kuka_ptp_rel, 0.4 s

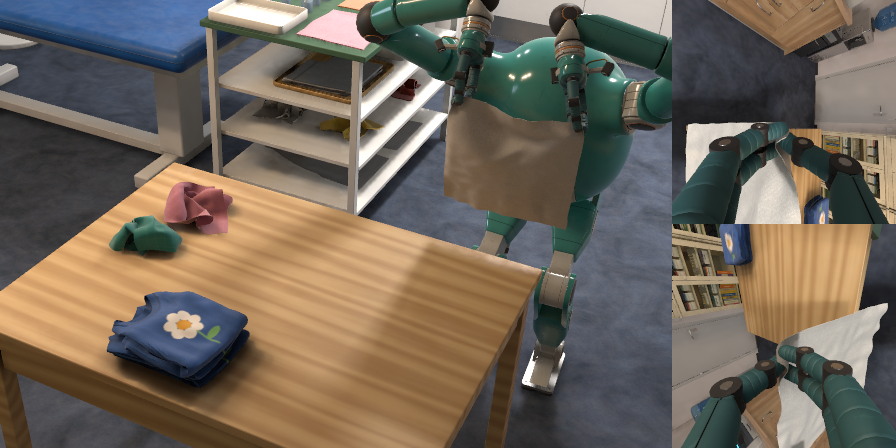R joints 153 67 -66 106 -93 95 72, 547 -93 1119, 70 11 -71, -71 1 -70, 0, tips 0 -5 146, 12 3 146, -12 4 147. L joints 161 60 -80 103 -99 114 74, 546 157 1117, 65 37 -66, 71 -1 70, 0, tips 0 3 142, 12 -4 144, -12 -7 145. Torso joints 277. Base. Camera 2281 458 1978, -75 -36 -55, -45 89 2

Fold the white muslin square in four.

R: PTP_REL {A1 -0.14, A2 -0.14, A3 -0.11, A4 -0.26, A5 -0.12, A6 -0.13, A7 -0.16}
L: PTP_REL {A1 -0.17, A2 0.01, A3 -0.09, A4 -0.19, A5 -0.15, A6 -0.19, A7 -0.19}
SET_base({forward -2.0, left -0.4, turn_left -0.01})
